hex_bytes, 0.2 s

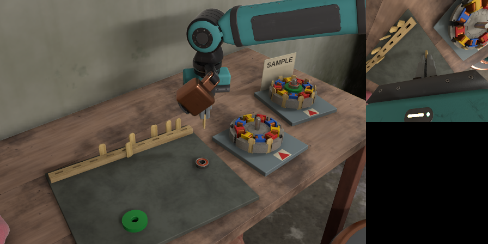R 57 576 866, -1 100 0, 99 1 10, 3. Camera 710, 0 57 82, 100 0 0

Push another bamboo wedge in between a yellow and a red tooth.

7F69E58818047FA669FFF
